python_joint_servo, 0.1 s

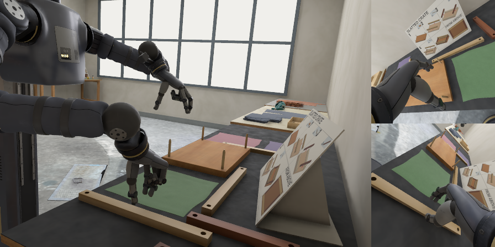R joints 30 49 -32 82 88 -72 -66, 513 -301 863, -1 0 -100, 26 96 0, 40, tips 15 20 124, 24 75 126, 7 75 125, -10 40 66, -21 39 59. L joints 68 32 -75 122 39 -97 79, 488 66 1025, 0 0 -100, -100 0 0, 96, tips 15 12 123, 24 -105 124, 6 -106 125, -9 -40 67, -22 -39 60. Torso joints 762. Base. Camera 708 -881 1160, -17 97 -19, 98 19 8
right.servo_j([0.518, 0.850, -0.567, 1.430, 1.540, -1.263, -1.152])
right.gripper.move(0.040)
right.move_thumb(0.015, 0.020, 0.124)
right.move_index(0.024, 0.075, 0.126)
right.move_middle(0.007, 0.075, 0.125)
right.move_ring(-0.010, 0.040, 0.066)
right.move_little(-0.021, 0.039, 0.059)
left.servo_j([1.193, 0.555, -1.307, 2.122, 0.676, -1.698, 1.385])
left.gripper.move(0.096)
left.move_thumb(0.015, 0.012, 0.123)
left.move_index(0.024, -0.105, 0.124)
left.move_middle(0.006, -0.106, 0.125)
left.move_ring(-0.009, -0.040, 0.067)
left.move_little(-0.022, -0.039, 0.060)
torso.move(0.762)
base.move(0.000, 0.000, 0.000)

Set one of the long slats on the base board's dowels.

right.servo_j([0.513, 0.848, -0.567, 1.426, 1.538, -1.257, -1.157])
right.move_middle(0.007, 0.074, 0.125)
right.move_little(-0.021, 0.039, 0.060)
left.move_index(0.024, -0.106, 0.124)
left.move_ring(-0.010, -0.040, 0.067)
left.move_little(-0.021, -0.039, 0.060)
